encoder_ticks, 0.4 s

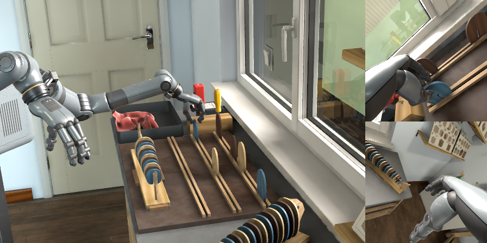R joints 80 61 -42 90 -111 92 -139, 605 -134 1209, 0 0 -100, 100 0 0, 96, tips 17 -13 122, 29 106 123, 6 107 125, -18 107 121. L joints -22 49 51 80 48 -60 -1, 262 833 916, 6 9 -99, -70 -71 -11, 18, tips 16 -29 123, 25 -64 124, 6 -63 124, -13 -40 67. Torso joints 661. Base. Camera 1608 -946 1727, -58 73 -34, 79 61 -5
2960,2742,1571,3073,785,3095,466,96,17,-13,122,29,106,123,6,107,125,-18,107,121,1801,2602,2625,2961,2594,1367,2037,18,16,-29,123,25,-64,124,6,-63,124,-13,-40,67,661,0,0,2048

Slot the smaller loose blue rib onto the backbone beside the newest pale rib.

2960,2742,1571,3073,785,3095,466,96,17,-13,122,29,106,124,6,107,125,-18,107,121,1802,2601,2624,2959,2593,1371,2033,7,16,-33,123,25,-58,124,6,-55,125,-13,-40,67,661,0,0,2048
